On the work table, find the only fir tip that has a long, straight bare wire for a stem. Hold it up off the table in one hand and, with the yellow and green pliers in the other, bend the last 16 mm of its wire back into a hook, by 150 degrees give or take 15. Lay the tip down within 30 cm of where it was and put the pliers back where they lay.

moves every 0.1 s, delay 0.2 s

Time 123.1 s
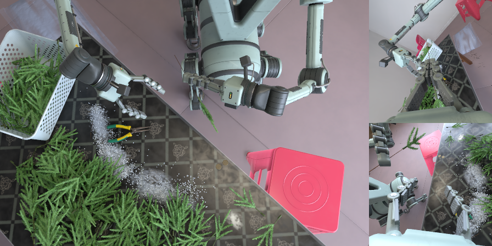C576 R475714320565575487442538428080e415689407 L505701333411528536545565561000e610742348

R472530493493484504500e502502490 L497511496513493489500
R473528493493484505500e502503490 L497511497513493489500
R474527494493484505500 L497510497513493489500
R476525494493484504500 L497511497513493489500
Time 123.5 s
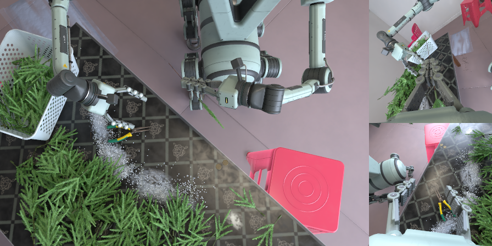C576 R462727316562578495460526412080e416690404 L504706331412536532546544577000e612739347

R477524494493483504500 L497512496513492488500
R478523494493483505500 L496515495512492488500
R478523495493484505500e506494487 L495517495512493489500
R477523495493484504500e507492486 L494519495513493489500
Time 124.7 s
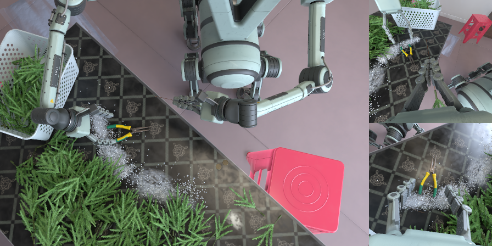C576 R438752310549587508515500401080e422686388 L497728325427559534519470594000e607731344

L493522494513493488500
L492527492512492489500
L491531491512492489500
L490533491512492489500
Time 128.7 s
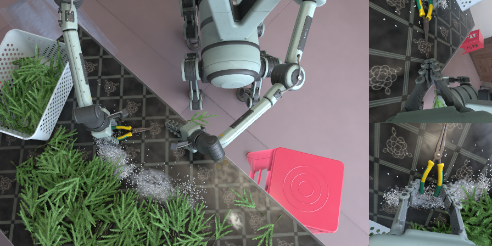C576 R438769310508600501514500401054e422681390 L489767316443568546476432569000e585731347

hold
hold
hold
L500499501
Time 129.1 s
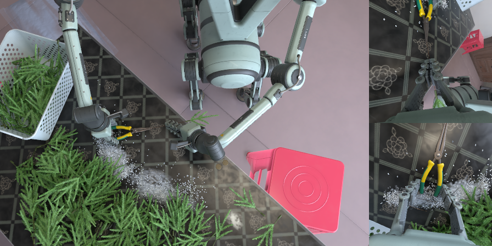C576 R438769310508600501514500401054e422681390 L489767316443568546476432569000e585731347

L499499502500501500510
L499499502500501501507
hold
hold
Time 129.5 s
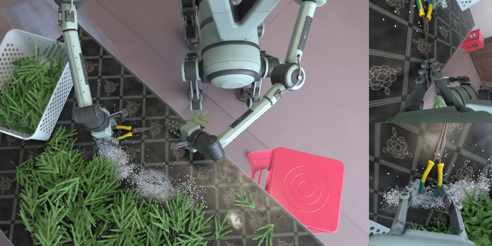C576 R438769311508600501515500401054e422681390 L489767317443568546476432570000e585731347

hold
L500500500500500500500
L502500500
L506499500
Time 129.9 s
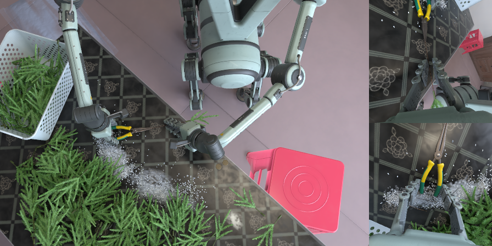C576 R438769310508600501514500401054e422681390 L488767317443567546476432570013e585731347

L510498501
L515497503
L520496503e521509499
L522495502e522509500
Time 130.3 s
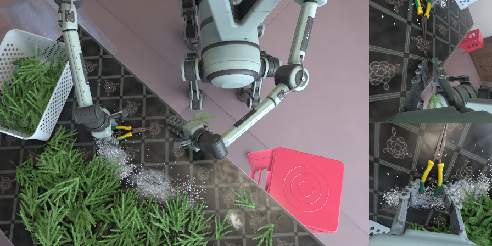C576 R438769310508600501515500401054e422681390 L492766317443568546476432570013e588732347

L522495503
L518496503
L512496502
L506498501
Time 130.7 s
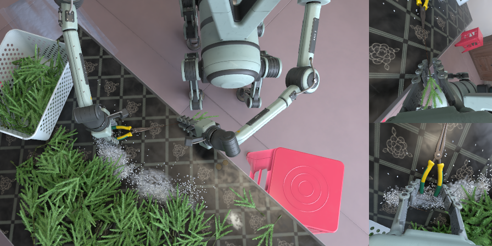C576 R438769310508600501515500401054e422681390 L501764319442568546476432570013e598736346

L502500500
hold
L500500500500500500487
hold
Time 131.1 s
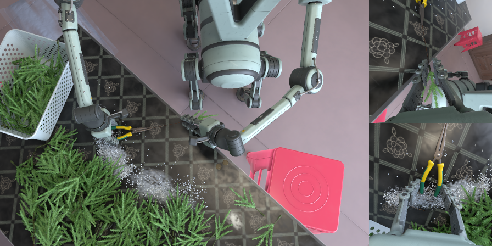C576 R438769310508600501514500401054e422681390 L504763319443568546476432570013e602737346

hold
hold
hold
hold
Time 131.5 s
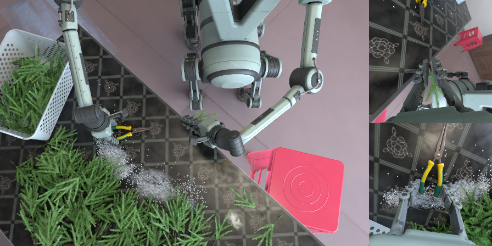C576 R438769310508600501515500401054e422681390 L504763319442568546476432570005e602737346

hold
hold
hold
hold
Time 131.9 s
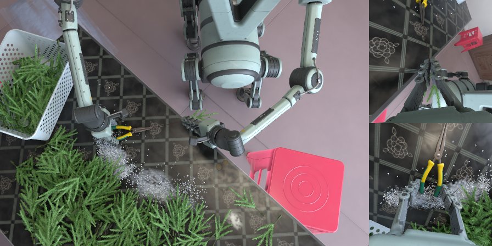C576 R438769310508600501515500401054e422681390 L504763319443568546476432570003e602737346

hold
hold
hold
hold
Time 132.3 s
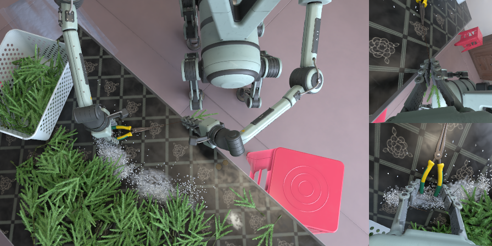C576 R438769310508600501515500401054e422681390 L504763319443568546476432570003e602736346

hold
hold
hold
hold
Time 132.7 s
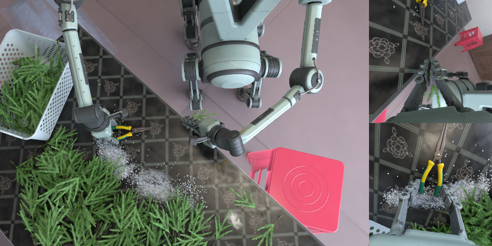C576 R438769310508600501515500401054e422681390 L504763319443568546476432570003e602736346

hold
hold
hold
hold
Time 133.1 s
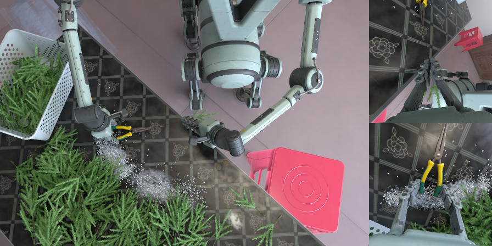C576 R438769310508600501515500401054e422681390 L504763319443568546476432570003e602736346

hold
hold
hold
hold
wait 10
